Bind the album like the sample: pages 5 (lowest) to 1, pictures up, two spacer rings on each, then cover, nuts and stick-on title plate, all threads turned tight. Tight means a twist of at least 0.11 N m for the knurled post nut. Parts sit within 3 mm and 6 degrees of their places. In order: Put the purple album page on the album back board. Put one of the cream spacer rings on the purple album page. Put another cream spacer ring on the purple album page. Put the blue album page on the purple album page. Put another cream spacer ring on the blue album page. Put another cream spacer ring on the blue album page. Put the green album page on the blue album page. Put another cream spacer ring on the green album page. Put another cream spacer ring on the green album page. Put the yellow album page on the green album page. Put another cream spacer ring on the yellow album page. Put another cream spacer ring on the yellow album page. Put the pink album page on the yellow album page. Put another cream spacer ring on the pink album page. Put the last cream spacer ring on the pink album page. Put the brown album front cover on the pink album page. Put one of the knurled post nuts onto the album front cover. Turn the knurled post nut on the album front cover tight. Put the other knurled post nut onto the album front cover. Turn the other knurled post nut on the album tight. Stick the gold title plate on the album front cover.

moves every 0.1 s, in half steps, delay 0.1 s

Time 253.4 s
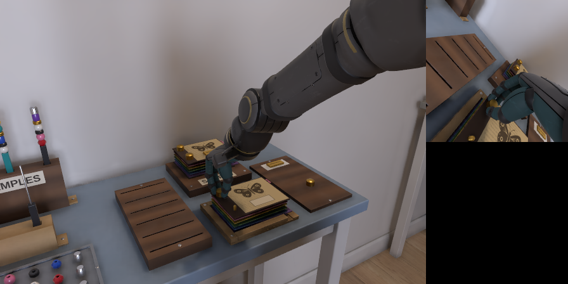C524 R506586383500600500457500590009t511529604i520549605m506552605e550500300

R501500503500578500500
R501500503500592500500
R502500504500610500500t506515495m499491496
R502498504503624499500
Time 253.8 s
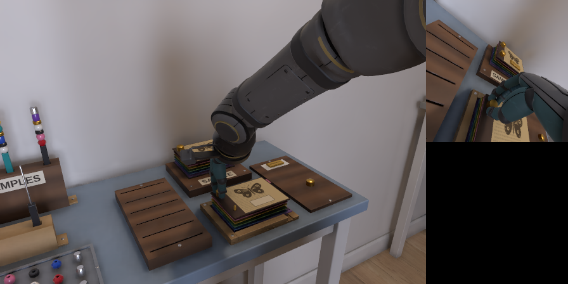C524 R506586383500600499503501600009t511529604i520549605m505552605e544501299

R502498504503630499500
R501498503501634498500e401544529
R502500501501634498500
R502500501500634500500
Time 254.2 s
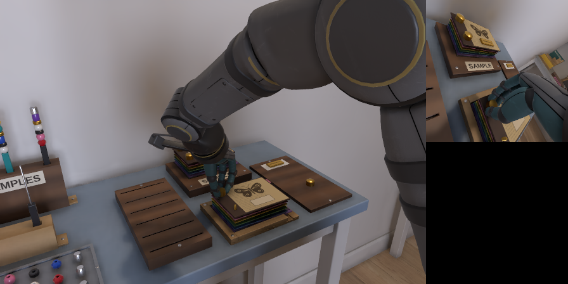C524 R506586384500600500571500571009t512528604i520549605m505551605e529507303

R500502500500634500500
R500502500500634500500
R500502500500630500500t505512496i499495499m500495498
R501502498499612502500t503504499i500498500m500498499
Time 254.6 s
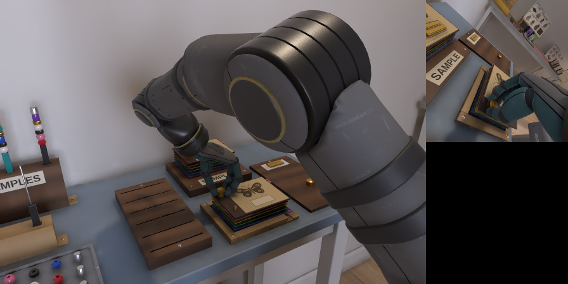C524 R506586384500600501600500503009t511529604i520549605m505551605e517520314

R503500499499588502500t501499500i500501500m500499500
R501500498497554501500t501498500i500502499m500500499
Rt502499500i499502500m500501500
Rt502499500i500502500m500502500
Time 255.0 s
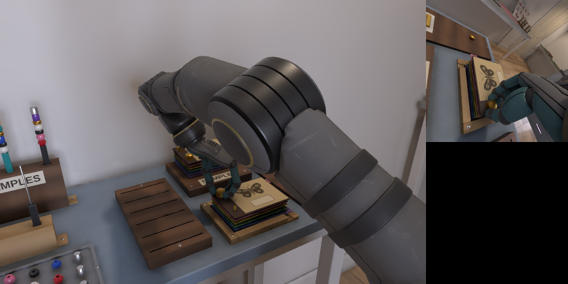C524 R506586383500600500593500464014t511526604i521551605m505553605e516527322

Rt501495500i500506500m500506500
Ri500507500
Ri499505500m500503500
Rt501498500
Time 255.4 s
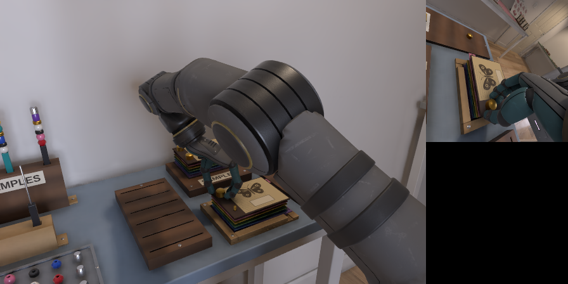C524 R506586383500600500593500463024t512521605i520558605m505558605e516527322

R502498501500492500500
R502496501500478500500
R502496501500448500500
R502496501500410500500
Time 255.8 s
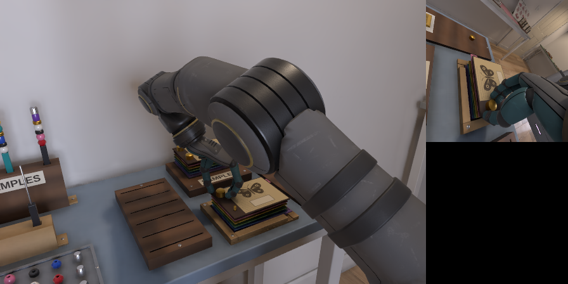C524 R506586384500600500596500473025t513521604i520558605m505558605e516525320

R500498500500380500500
R501498498500364500500
R501498498500358500500
R500498500500358500500
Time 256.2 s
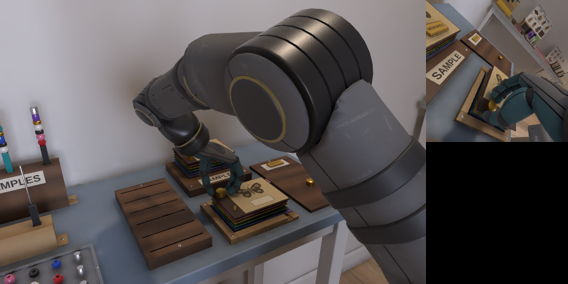C524 R506586384500600500590500543025t513521604i520558605m505558605e522512307

R500500500500358500500
R500500500500358500500
R498502499500364500500
R498500499499374502500
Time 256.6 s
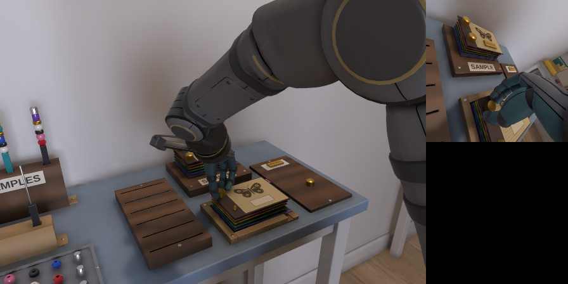C524 R506586383501600500531500595025t513521604i520558605m505558605e538502300

R500502500499384502500
R502498501499400502500
R503498502502412501500e545496509
R502498504502422501500
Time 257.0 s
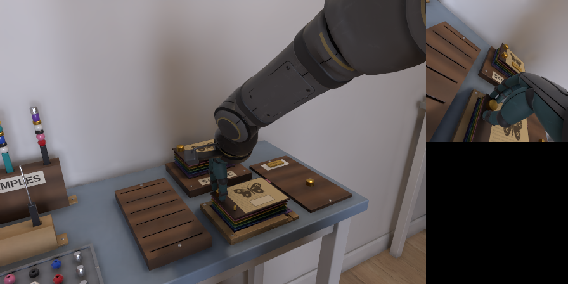C524 R506586383500600499471501596025t513521604i520558605m505558605e548500299

R502498504502424501500
R501498503500418500500e529506532
R498498503500410500500
R498498503501402503500
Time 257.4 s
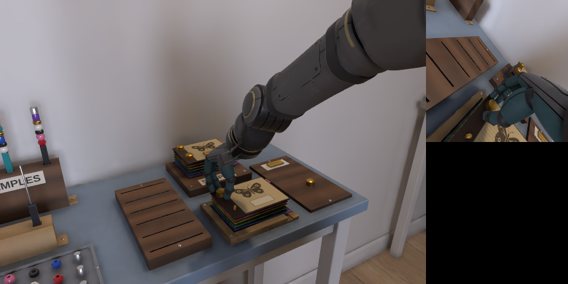C524 R506586383502600500432501573025t513521604i520558605m505558605e553501303

R498496503501386503500
R499498502501372503500
R502500501499362502500e523548605
R502500501499358502500
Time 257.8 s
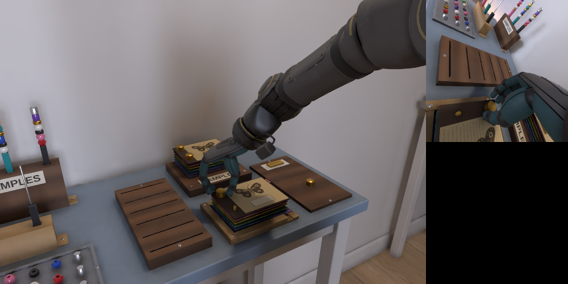C524 R506585383500600500401500514025t513521604i520558605m505558605e556505316

R503500502500358500500
R502500501500358500500t500504500i500497500m500497500
R502502501500358500500t500506500i500495500m500496500
R502502501498366499500m500496500
